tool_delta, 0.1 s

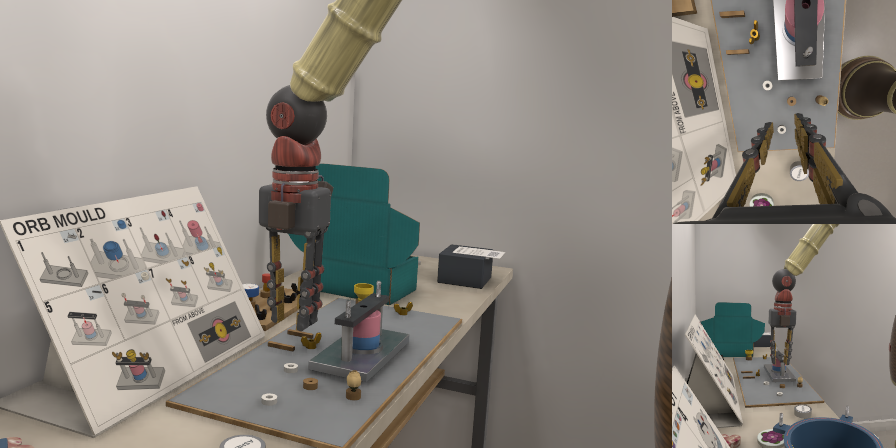R -52 306 937, 0 100 0, 90 0 -43, 35. Camera 1259, 1 19 98, 100 -4 0

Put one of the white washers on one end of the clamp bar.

R462492534500499500500
